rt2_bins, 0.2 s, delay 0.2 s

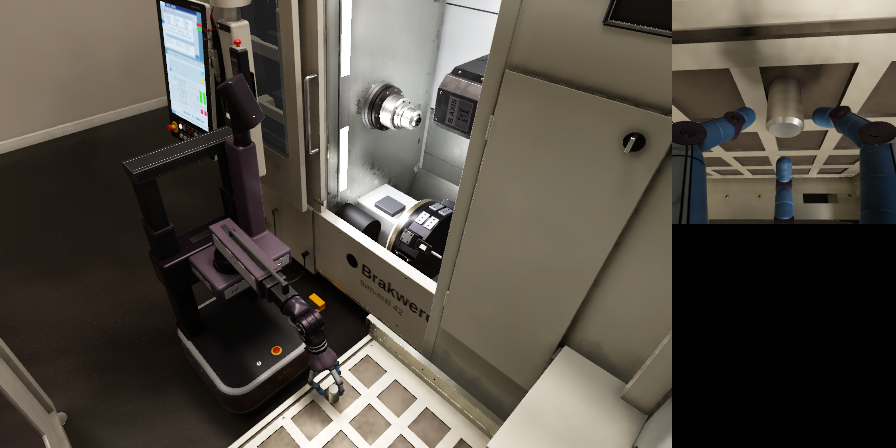R 679 -32 61, 46 -2 -89, 49 84 23, 63, tips 0 -40 147, 34 20 146, -34 20 146. Camera 1235 -539 1363, -57 53 -63, 68 74 1

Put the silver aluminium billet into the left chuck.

0 128 128 129 128 128 128 142 128 128 128 128 128 128 128 128 128
